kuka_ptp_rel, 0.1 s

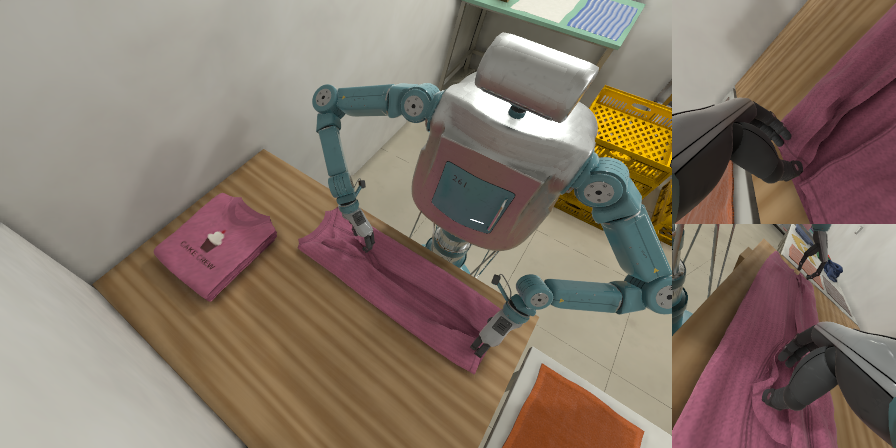R joints 27 73 -57 123 76 -39 -33, 313 -234 845, 0 0 -100, 32 95 0, 48, tips 15 16 124, 21 78 125, 4 78 125. L joints 19 57 -49 130 14 -68 60, 382 232 845, 0 0 -100, -100 9 0, 35, tips 14 -22 124, 21 -72 125, 4 -72 125. Torso joints 341. Base. Camera 859 75 1864, -44 -34 -83, -61 79 0

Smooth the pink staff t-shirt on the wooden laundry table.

R: PTP_REL {A1 -0.03, A2 -0.20, A3 -0.05, A4 -0.26, A5 -0.01, A6 0.03, A7 -0.16}
R: GRIP(47.5)
L: PTP_REL {A1 -0.04, A2 -0.48, A3 -0.08, A4 -0.21, A5 -0.55, A6 -0.61, A7 0.38}
L: GRIP(35.4)
